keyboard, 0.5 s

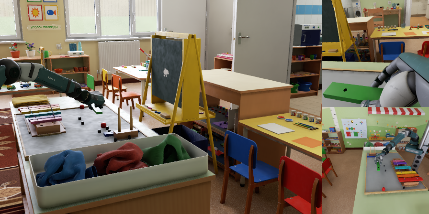R -337 455 1772, -19 70 69, 96 0 27, 14, tips 15 26 124, 15 66 125, 6 44 64. Base. Camera 534, 0 25 97, 100 0 0

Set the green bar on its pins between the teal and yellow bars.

> a1 r86 x14 middle 0 1 -1
